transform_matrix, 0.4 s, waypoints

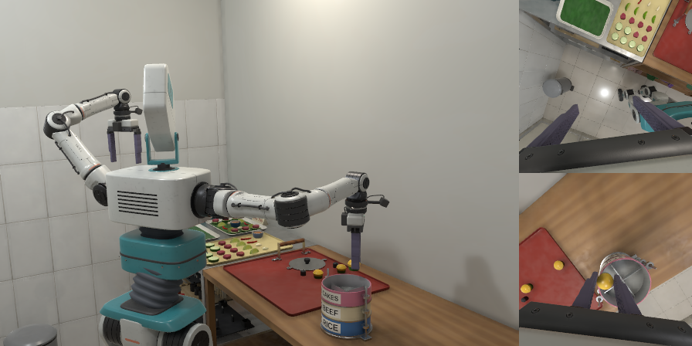R 239 -611 1013, 0 1 -100, -96 -26 0, 38. L 299 395 1285, 0 0 -100, 0 -100 0, 128. Base. Camera -1226 -1109 1568, 86 49 -17, 49 -87 -3
right matrix: 0.265 -0.964 0.002 0.239 -0.964 -0.265 0.007 -0.611 -0.006 -0.004 -1.000 1.013; gripper: 0.038
left matrix: 1.000 0.001 0.001 0.299 0.001 -1.000 -0.001 0.395 0.001 0.001 -1.000 1.285; gripper: 0.128
base: 0.000 0.000 0.000

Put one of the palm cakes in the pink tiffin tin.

right matrix: 0.256 -0.967 -0.005 0.192 -0.967 -0.256 0.002 -0.647 -0.003 0.004 -1.000 1.005
